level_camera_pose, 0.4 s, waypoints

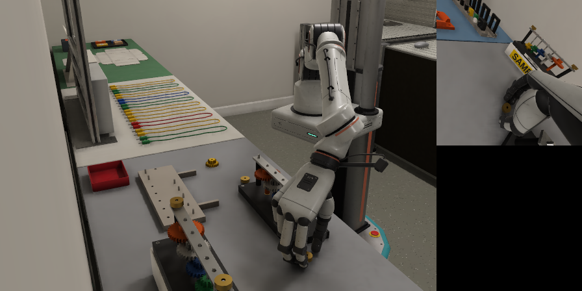R 178 630 830, 0 100 1, -72 1 -70, 41, tips 22 34 176, 34 96 178, 9 96 178, -14 57 91, -30 55 82. Base. Camera 1452, -1 40 92, 100 3 0
R544658458500600501428501430041t500500500i500500500m500500500r500500500l500500500 B500500500

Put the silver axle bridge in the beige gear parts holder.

R544628462500600500426500432038t500502500m500501500r500500502l500500503
